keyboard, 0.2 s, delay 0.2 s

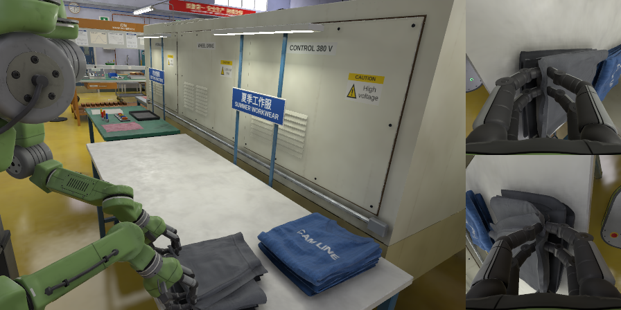R -84 607 600, 52 82 23, -75 57 -33, 1, tips 18 -7 145, 18 10 143, -18 6 144, -18 -13 147. L -162 605 781, 53 82 23, 75 -57 33, 2, tips 19 10 145, 18 -8 145, -18 -8 145, -18 10 145. Base. Camera 667, 2 33 94, 100 -5 0

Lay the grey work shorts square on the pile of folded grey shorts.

R> a6 f1 s2 x1 thumb 0 -6 4 index 0 6 5 middle 0 7 5 ring 0 -7 6 L> a2 s1 x2 thumb 0 7 5 index 0 -7 5 middle 0 -7 5 ring 0 6 5
